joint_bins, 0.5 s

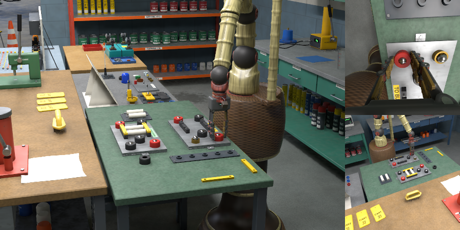R joints -49 4 42 106 0 27 142, 313 330 40, 0 0 -100, 100 -5 0, 46. Torso joints 248. Base. Camera 1176 2330 832, -29 -91 -31, -95 31 0

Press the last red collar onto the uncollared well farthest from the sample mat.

128 132 130 126 128 125 128 74 128 128 128 128
